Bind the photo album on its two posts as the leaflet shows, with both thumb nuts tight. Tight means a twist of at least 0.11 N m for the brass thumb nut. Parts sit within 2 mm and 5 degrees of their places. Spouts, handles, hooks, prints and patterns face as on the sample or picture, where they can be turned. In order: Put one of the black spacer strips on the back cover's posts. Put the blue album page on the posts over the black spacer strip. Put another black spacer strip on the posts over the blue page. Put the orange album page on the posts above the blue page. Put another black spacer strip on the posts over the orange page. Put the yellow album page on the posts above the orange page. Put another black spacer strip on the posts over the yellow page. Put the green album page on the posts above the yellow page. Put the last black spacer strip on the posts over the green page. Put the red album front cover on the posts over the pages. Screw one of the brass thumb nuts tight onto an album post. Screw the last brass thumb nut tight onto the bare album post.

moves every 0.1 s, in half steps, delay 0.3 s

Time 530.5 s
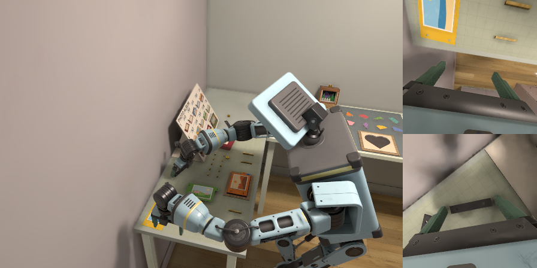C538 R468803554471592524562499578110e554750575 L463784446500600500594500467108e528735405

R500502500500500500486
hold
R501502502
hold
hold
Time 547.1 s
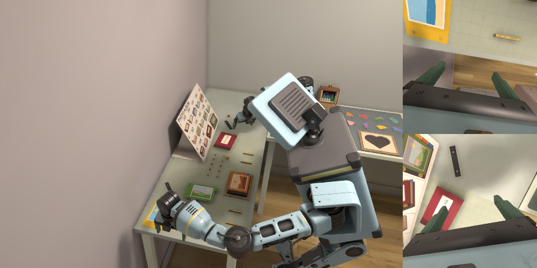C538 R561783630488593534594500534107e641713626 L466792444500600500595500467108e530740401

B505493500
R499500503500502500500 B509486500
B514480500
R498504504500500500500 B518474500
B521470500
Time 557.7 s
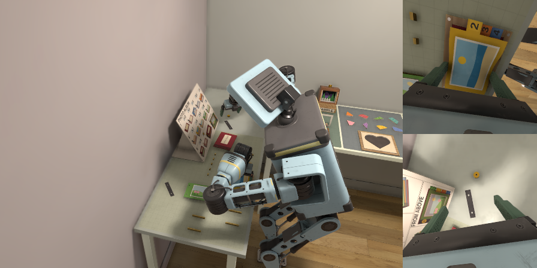C538 R544784663488593534594500533107e624713660 L547799527500600500596500472096e513749457

L500506500
hold
hold
hold
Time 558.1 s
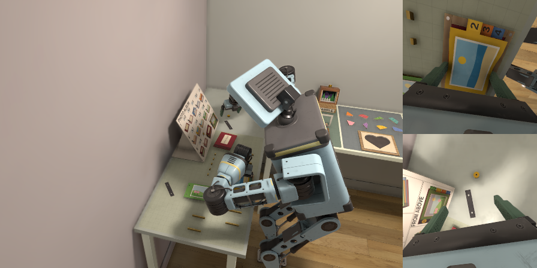C538 R544784663488593534594500533107e624713660 L547801526500600500596500472096e514749457

hold
hold
L500500500499500498510
hold
hold
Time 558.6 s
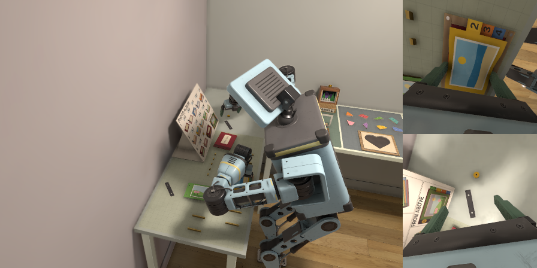C538 R544784663488593534594500533107e624713660 L547801526500600500596500472096e514749457

hold
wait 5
R499512498497500499460 L500494500
R497524495496500498460 L500482500
R494536494494500499460 L499466498503498501500
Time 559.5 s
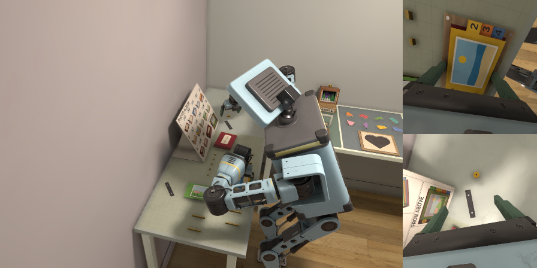C538 R544783663488593534594500533107e624713660 L547801526501600500596499472106e514749457

R493540493494500499460 L497452495504494500500
R495532496496500498462 L484442475506488498500
R499520498 L469442451508484497500
R499508498 L457456430512482497500
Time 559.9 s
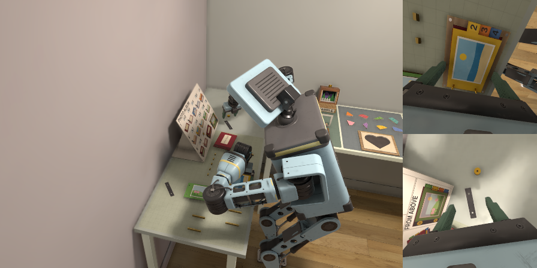C538 R543789663489594531594500533063e622715660 L547796526500600501596500473106e513748457

R499502498 L450472418513482499500
L447482413513480499500
L444488412513480499500
L443492411512480500500
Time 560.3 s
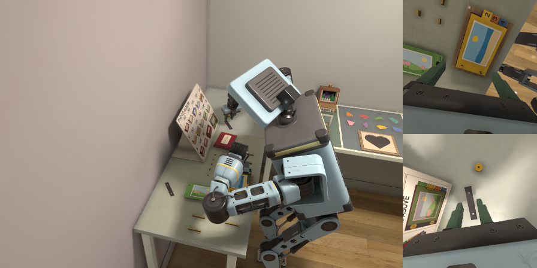C538 R543793662490595530594500533032e620717661 L538784512501599510599500487106e513742434

L443492411513480501500e569478375
L443490411513480501500e577472387
L441490412513480501500
L442492414513480501500
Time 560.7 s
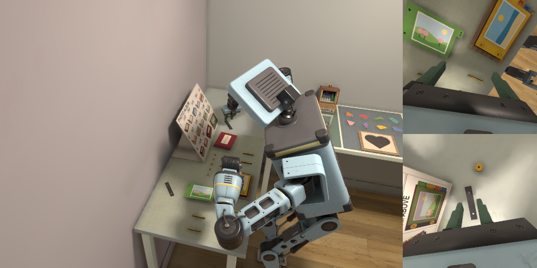C538 R543793662490595530594500533032e620717661 L526782493500598520600500502106e526739405

L446492416511480502500
L454492428511482502500
L462494444508486502500
L472496461506492501500
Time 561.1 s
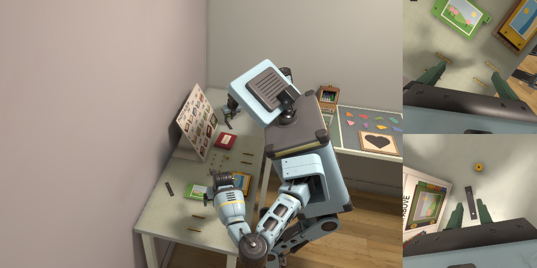C538 R543793662490595530594500533032e620717661 L514780474495596529598500517106e544733386

L485496476503494501500
L491498487501496502500
L496500493
L498500497
